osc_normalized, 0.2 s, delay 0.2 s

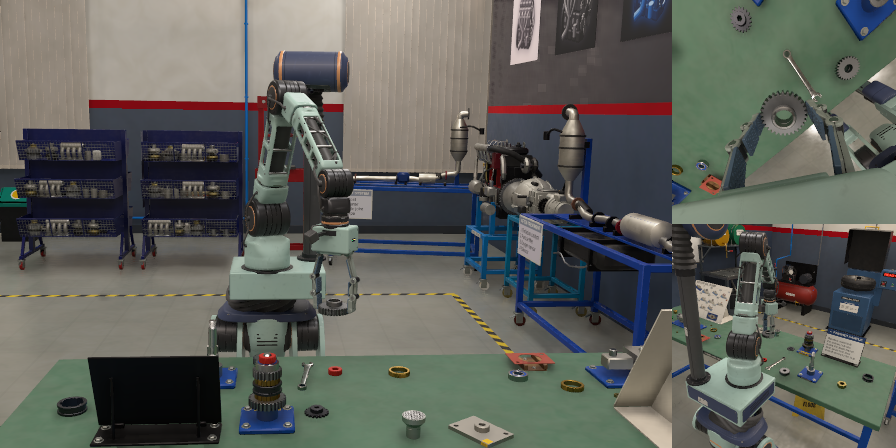R 432 157 186, 1 1 -100, -51 -86 -1, 75. Base. Camera 2015 1 628, -98 10 -16, 10 100 2

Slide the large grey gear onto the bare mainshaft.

[0.008, -0.306, 0.025, -0.005, 0.001, 0.016, 0.05, 0.000, 0.000, 0.000]
